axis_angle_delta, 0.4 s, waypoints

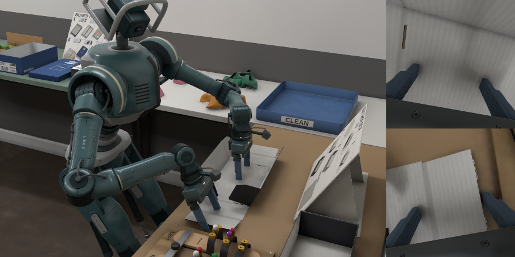R 449 -264 17, 43 4 -90, 2 -100 -3, 100. L 456 63 14, 10 0 -100, 1 -100 0, 99. Base. Camera 840 -1483 853, -32 86 -40, 93 36 2

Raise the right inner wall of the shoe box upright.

right position: 0.2 1.0 0.3; rotation: 0.33 0.91 -0.26 0.4; gripper: 10.0
left position: 0.0 0.0 -1.7; rotation: 0.03 1.00 0.04 0.2; gripper: 10.0
base: 0.0 0.0 0.0
